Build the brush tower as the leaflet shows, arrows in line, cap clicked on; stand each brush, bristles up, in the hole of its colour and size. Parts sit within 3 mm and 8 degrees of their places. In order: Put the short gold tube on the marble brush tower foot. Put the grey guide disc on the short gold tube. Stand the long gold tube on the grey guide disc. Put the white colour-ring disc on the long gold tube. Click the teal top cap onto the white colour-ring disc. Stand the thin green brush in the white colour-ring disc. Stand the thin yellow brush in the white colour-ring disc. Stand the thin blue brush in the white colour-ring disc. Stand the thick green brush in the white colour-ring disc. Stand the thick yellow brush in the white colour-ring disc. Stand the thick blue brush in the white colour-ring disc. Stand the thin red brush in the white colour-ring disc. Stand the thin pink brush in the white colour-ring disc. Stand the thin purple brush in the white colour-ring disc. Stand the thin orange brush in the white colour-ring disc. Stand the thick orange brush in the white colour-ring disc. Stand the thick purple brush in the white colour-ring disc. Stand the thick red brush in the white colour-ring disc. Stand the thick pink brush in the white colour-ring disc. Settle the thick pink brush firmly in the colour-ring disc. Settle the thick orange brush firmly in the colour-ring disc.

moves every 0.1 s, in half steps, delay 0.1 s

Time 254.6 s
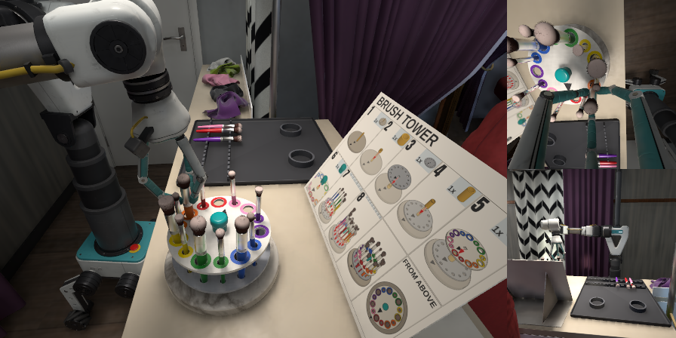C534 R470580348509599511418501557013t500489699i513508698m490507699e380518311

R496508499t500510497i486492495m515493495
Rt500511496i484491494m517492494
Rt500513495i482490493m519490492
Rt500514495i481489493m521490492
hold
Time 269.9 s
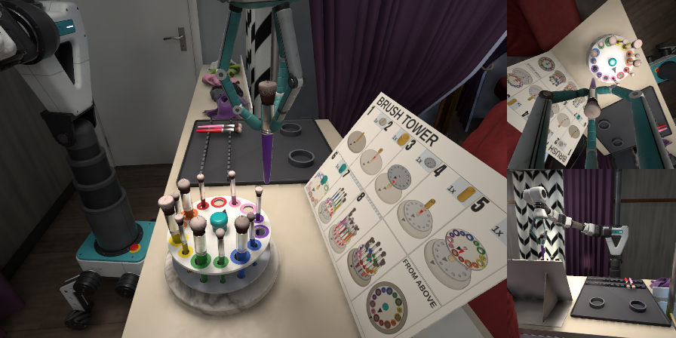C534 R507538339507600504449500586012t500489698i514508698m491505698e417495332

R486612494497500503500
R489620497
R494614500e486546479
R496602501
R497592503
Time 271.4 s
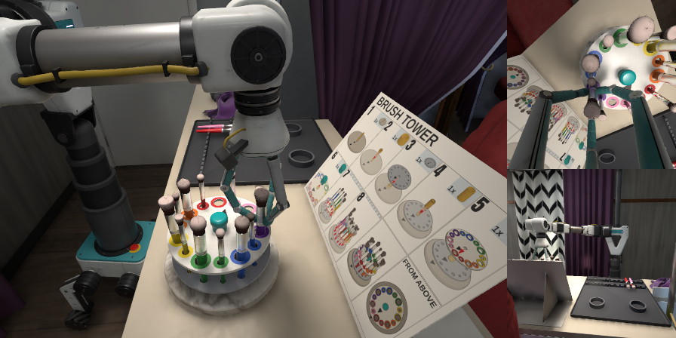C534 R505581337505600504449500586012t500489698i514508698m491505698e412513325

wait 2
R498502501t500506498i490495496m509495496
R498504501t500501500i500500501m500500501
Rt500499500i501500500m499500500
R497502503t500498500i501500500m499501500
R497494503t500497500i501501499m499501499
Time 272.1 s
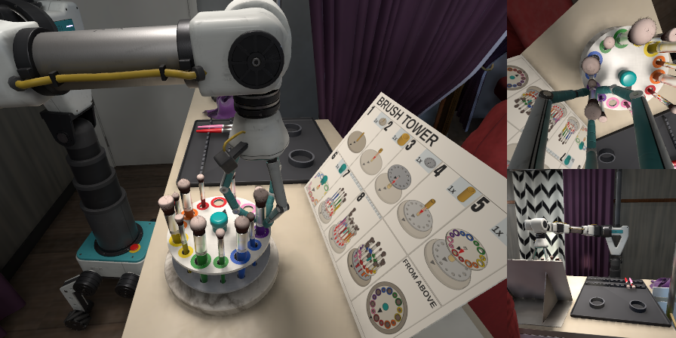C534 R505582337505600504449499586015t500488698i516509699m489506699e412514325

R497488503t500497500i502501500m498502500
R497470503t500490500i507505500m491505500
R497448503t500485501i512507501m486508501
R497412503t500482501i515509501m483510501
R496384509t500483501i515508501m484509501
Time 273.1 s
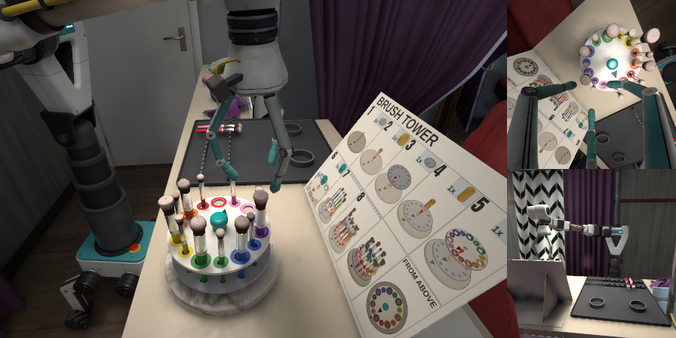C534 R503561345505600504450499586069t500459699i536521700m465520699e413505327

R460500667499504502500
R459512670
R459522670501504504500
R458532668
R460538667499504502500e549502540
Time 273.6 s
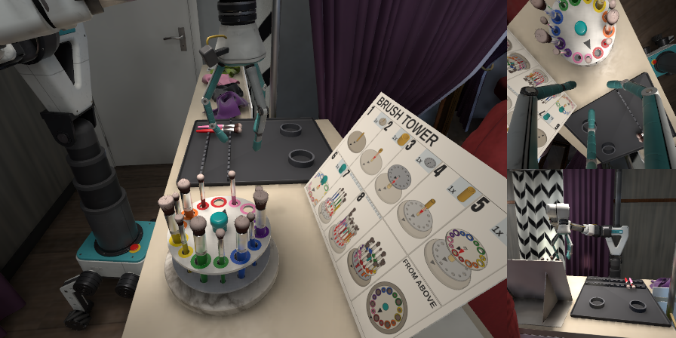C534 R496561375504600502452500588070t500459699i536521700m465520699e418504330

R460542665e553498547
R460542665501502502500
R460542665501502502500
R460542665501502502500
R462544665501504502500
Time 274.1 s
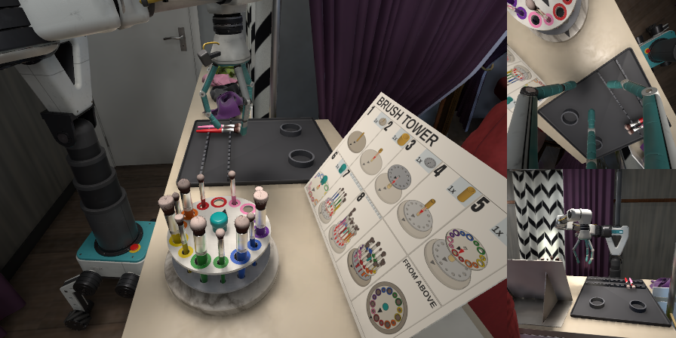C534 R489569407503600501453500588070t500459699i536521700m465520699e429503340

R460544665
R460544665501504502500
R460544665
R460544665499502502500e564512617
R462544665e557508621
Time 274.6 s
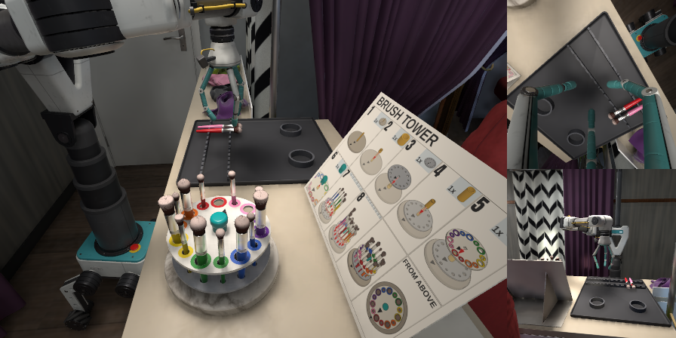C534 R482578438502600501455500590070t500459699i536521700m465520699e442505358

R462544665501502502500e554514630
R461548657500502500500
R468560630500504500500
R475568596
R483568559
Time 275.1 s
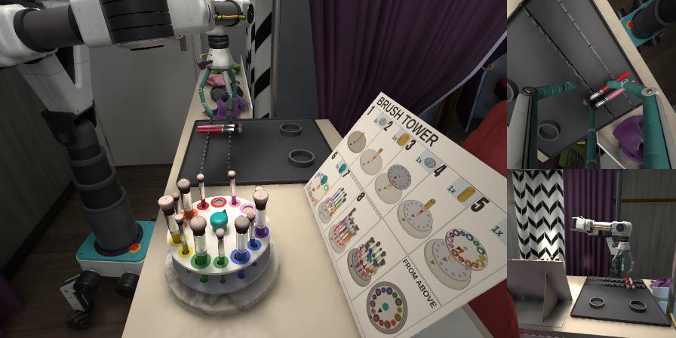C534 R475587468500600500457501590070t500459699i536521700m465520699e453508383

R490558532
R496538514
hold
hold
hold
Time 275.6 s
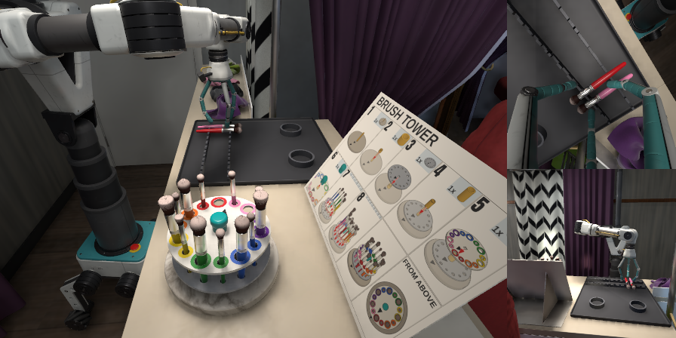C534 R473598476500600500458500591070t500459699i536521700m465520699e455513390

hold
Rt500515500i512507500m510494500
Rt500514501i520512500m513493501
Rt500514500i520512499m513493500
Rt500509500i516509499m512493500
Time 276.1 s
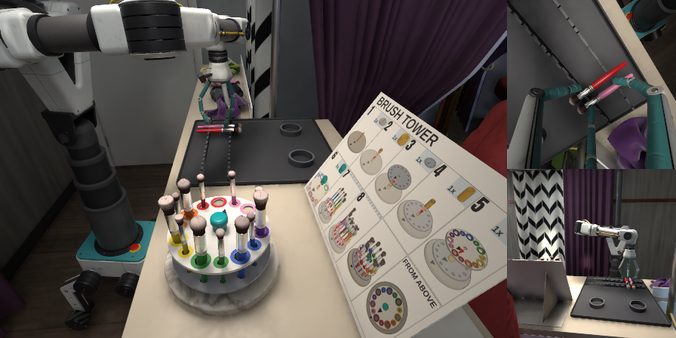C534 R473598476500600500457500591065t500472700i552530700m475515700e455513390

Ri512506499
Ri509505500
Ri506504501
hold
Ri501501500
hold
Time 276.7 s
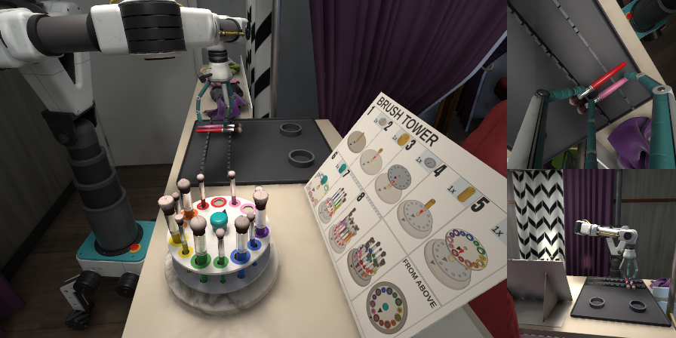C534 R473598476500600500458500591066t500480700i569540700m485509700e455513390

hold
R499514502
R499530502
R498540501
R498540501
R499536502
R499530502
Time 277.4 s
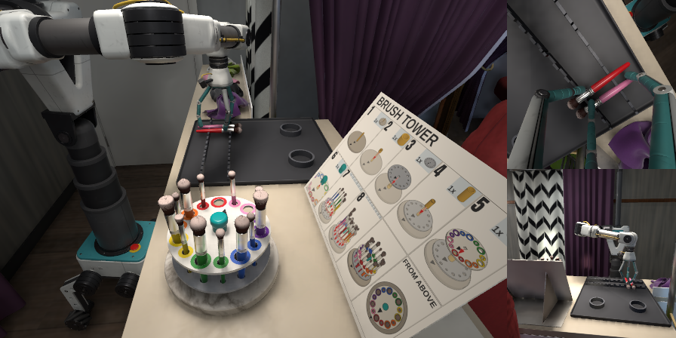C534 R473603476500600500457500591066t500480700i569540700m485509700e455516390

R499520502
Rm499501500
Rm498503500
R497502503m496505501
Rm495507501
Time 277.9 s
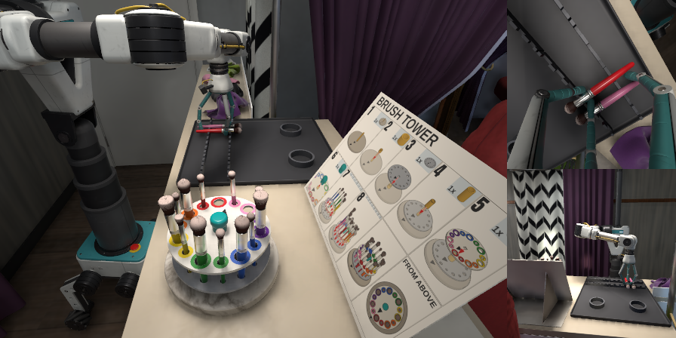C534 R473607476500600500458500591064t500480700i569540700m486507699e455518390

Rm493509502
Rt500507500m499504502
Rm507501503
Rm510499502
Rt500506499m511499502
Rt500508498m511496499
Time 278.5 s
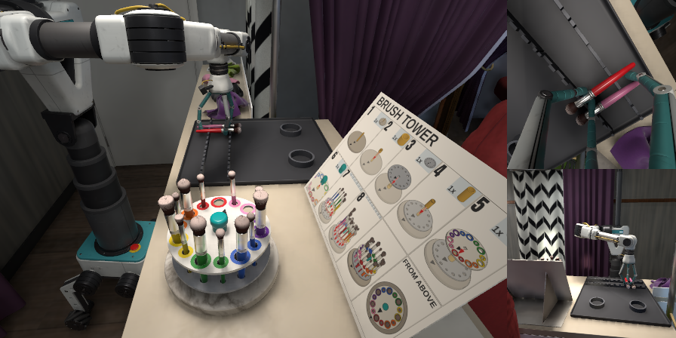C534 R473607476501600500458500591058t500485700i569540700m492507701e455519390

Rt500506498m505495497
Rt500502498m494497497
Rt500497500m488497498
Rt500495501m488502500
Rm497503501
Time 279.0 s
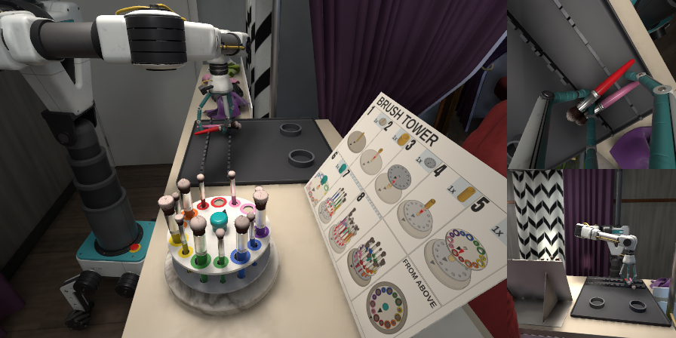C534 R473607476500600500457500591053t500490698i569540700m492502699e455519390

Rm502503501
Rm504502501
Rm506502501
Rm506502500
hold
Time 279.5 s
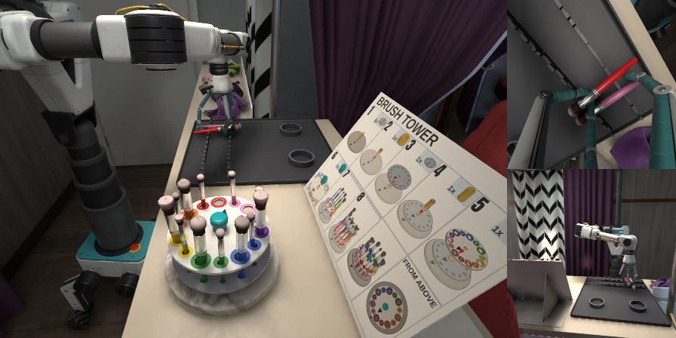C534 R473607476500600500458500591057t500487699i569540700m491506700e455519390

Rm500500499
Rt500498501i498498500m492500500
R499492502499500502500i493496500
R500486500500500506500t500499500i490494500
R499476502500500508500i490494500
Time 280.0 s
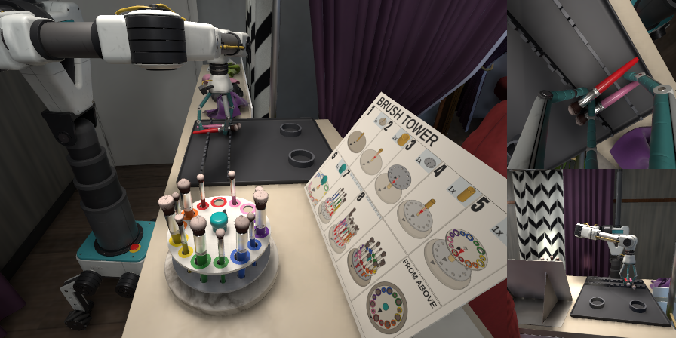C534 R473607476500600500458500591056t500485700i567538700m489506699e455519390

R496466501499500511500i490494500
R487454499499500511500i490494500
R481446499499500511500i490494500
R473442499499500511500i490494500
R466444499499500511500i490494500
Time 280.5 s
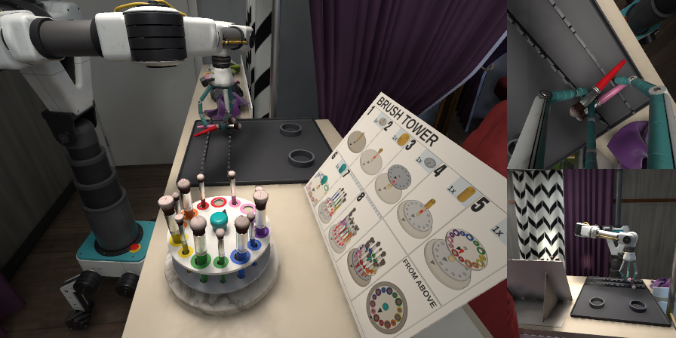C534 R472601476494600500458498591045t500485699i549528699m487507700e455517390

R463448500499500511500i490494500
R460454499499500511500i490494500
R460462499499500511500i490494500
R460466499498500509500i489494500
R463472500500500508500i489494500
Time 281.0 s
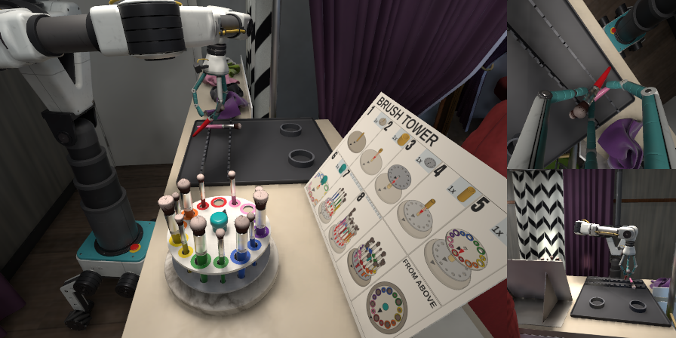C534 R465591475487599499458495591033t500485699i533519700m487507700e455513389

R463476500500500508500i489494500
R467482501500500506500i489494500
R471486500i494497500m501500499
R477490500499500504500t500502500i501500500m502499499
R482492501t500501500i498499500m500501500
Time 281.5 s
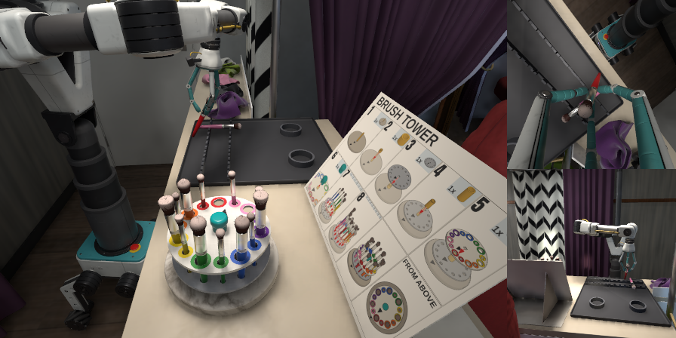C534 R458587475482598499458493591020t500485699i517510700m487507700e454512388

Rm501499500
R492496502
Ri498499499
Rt500501500
hold
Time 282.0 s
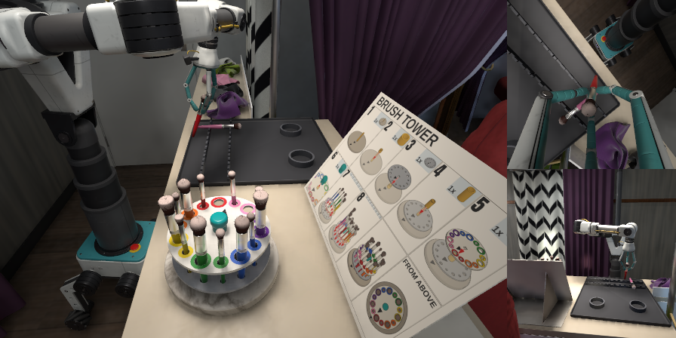C534 R456586474481598499458493591017t500486699i515509699m488506699e454512388

Rm502499500
Rt500503499i497498500m504498499
R499500502t500507498i492495498m509495497
R499498502t500509497i490494497m511494496
R503484503t500510496i488493495m513493494
R511466503i487492495
R526446503m513492495
R543436504t500510497i486492494m513492495
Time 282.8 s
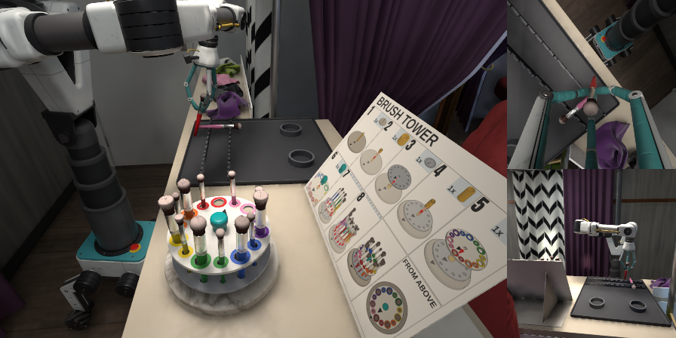C534 R457585475481598499458493591013t500488698i513508699m490506699e454511388

R558440506i485491494
R568452506m514492494
R562466505t500511496i485491494m515492494
R549478505
R532486503t500512496i484490493
